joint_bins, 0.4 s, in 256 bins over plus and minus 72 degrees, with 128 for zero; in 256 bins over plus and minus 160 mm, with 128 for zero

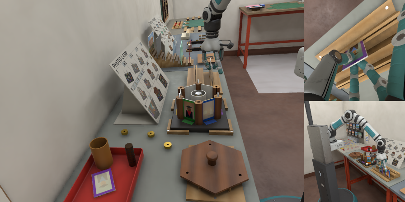R joints 78 52 83 0 45 -58, 191 -605 93, 0 0 -100, 94 -34 0, 9, tips 0 -12 147, 110 -35 132, 7 10 147, -8 11 147, -111 -36 131. Torso joints 749. Base. Camera 608 387 502, -8 -87 -48, -98 15 -12

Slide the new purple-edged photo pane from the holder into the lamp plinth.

128 128 128 128 128 128 0 128 132 128 128 128 128 125 124 128 132 124 129 128 128 128 128 128 128 128
